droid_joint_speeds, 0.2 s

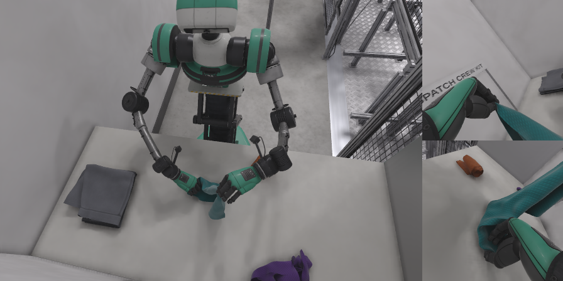R joints 59 28 -70 73 87 -53 -45, 524 -25 856, 0 3 -100, 24 97 3, 21, tips 15 27 125, 21 64 126, 4 62 125, -12 59 122, -28 61 109. L joints 48 26 -10 86 81 -63 -38, 627 147 1181, 41 -53 -75, -47 58 -66, 0, tips 15 -45 124, 22 -52 126, 4 -46 123, -13 -47 122, -28 -49 109. Torso joints 323. Base. Camera 855 219 1950, -47 -16 -87, -20 98 -8

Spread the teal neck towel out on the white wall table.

[0.00, 0.00, 0.00, 0.00, 0.00, 0.00, 0.00, 0.89, 0.000, 0.019, 0.000, 0.000, -0.023, 0.002, 0.000, -0.018, 0.002, 0.000, -0.015, 0.000, 0.000, -0.016, 0.000, 0.00, 0.00, 0.00, 0.00, 0.00, 0.00, 0.00, 1.00, 0.000, 0.000, 0.000, 0.000, 0.000, 0.000, 0.000, 0.000, 0.000, 0.000, 0.000, 0.000, 0.000, 0.000, 0.000, 0.000, 0.000, 0.000, 0.00]
